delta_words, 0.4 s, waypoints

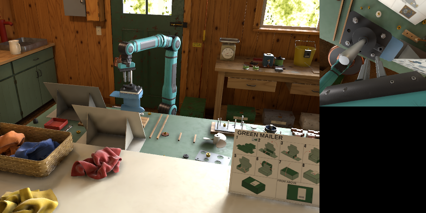R -218 656 1887, 0 100 0, -89 0 -46, 17. Base. Camera 967, 1 41 91, 100 -2 0

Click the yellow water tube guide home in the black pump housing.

R right 1 up 1 near 1 B500497500
